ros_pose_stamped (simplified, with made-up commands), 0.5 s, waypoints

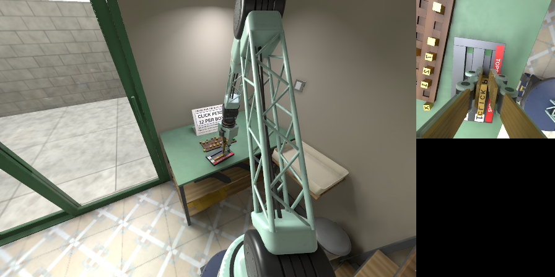R 661 -288 61, 0 0 -100, -99 -13 0, 13. Base. Camera 56 171 804, 68 -35 -64, -46 -89 0
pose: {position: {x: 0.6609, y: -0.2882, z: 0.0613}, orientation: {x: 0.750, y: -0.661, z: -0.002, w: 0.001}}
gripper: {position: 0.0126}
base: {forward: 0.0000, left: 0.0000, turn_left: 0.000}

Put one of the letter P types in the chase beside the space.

pose: {position: {x: 0.6617, y: -0.2887, z: 0.0554}, orientation: {x: 0.750, y: -0.661, z: -0.002, w: 0.000}}
gripper: {position: 0.0000}
base: {forward: -0.0001, left: 0.0000, turn_left: 0.000}
